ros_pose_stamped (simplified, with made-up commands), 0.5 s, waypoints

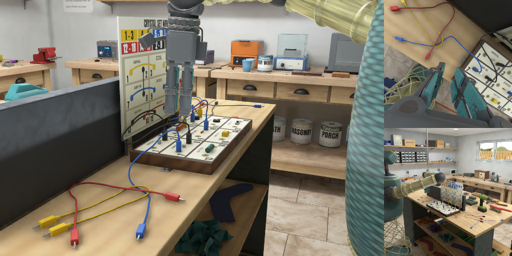R 523 97 1056, 6 3 -100, 54 -84 1, 24. Base. Camera 51 684 1219, 57 -77 -27, -80 -60 2
pose: {position: {x: 0.5228, y: 0.0975, z: 1.0560}, orientation: {x: -0.959, y: -0.283, z: -0.031, w: 0.006}}
gripper: {position: 0.0241}
base: {forward: 0.0000, left: 0.0000, turn_left: 0.000}

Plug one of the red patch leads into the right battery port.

pose: {position: {x: 0.4977, y: 0.1782, z: 0.9308}, orientation: {x: -0.991, y: -0.134, z: 0.000, w: 0.000}}
base: {forward: 0.0001, left: 0.0000, turn_left: 0.001}
